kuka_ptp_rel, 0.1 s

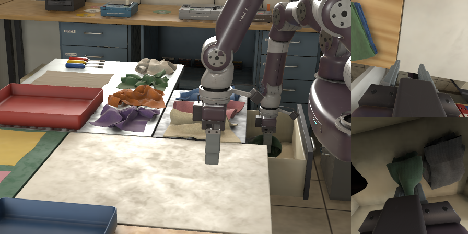R joints 66 72 21 77 2 11 -68, 220 -542 673, 0 2 -100, 0 -100 -2, 23. L joints 2 32 -10 133 0 24 -2, 382 198 962, 0 0 -100, 0 -100 0, 50. Torso joints 726. Base. Camera 336 1318 1456, 11 -93 -34, -99 -12 2

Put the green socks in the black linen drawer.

R: PTP_REL {A1 -0.64, A2 0.30, A3 -0.25, A4 -0.44, A5 -0.03, A6 0.39, A7 0.67}
R: GRIP(21.7)
